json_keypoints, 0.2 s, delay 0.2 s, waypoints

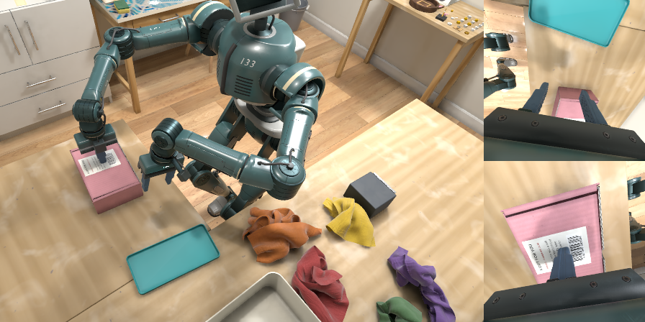R 560 -106 84, 1 0 -100, -99 13 -1, 0. L 494 134 166, 17 -12 -98, 98 -11 18, 60. Base. Camera 746 684 985, -47 -44 -76, -76 64 10
{"right": {"points": [559.5, -105.4, 204.1, 570.2, -107.2, 84.1, 550.4, -104.6, 84.0]}, "left": {"points": [474.4, 149.0, 283.5, 533.6, 129.9, 173.3, 455.1, 138.8, 158.9]}, "base": [0.0, 0.0, 0.000]}

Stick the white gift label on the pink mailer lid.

{"right": {"points": [544.4, -103.6, 210.6, 555.0, -105.0, 90.6, 535.0, -102.7, 90.5]}, "left": {"points": [483.7, 175.1, 294.2, 535.2, 157.0, 180.0, 455.9, 166.0, 171.1]}, "base": [-0.4, 0.2, 0.000]}
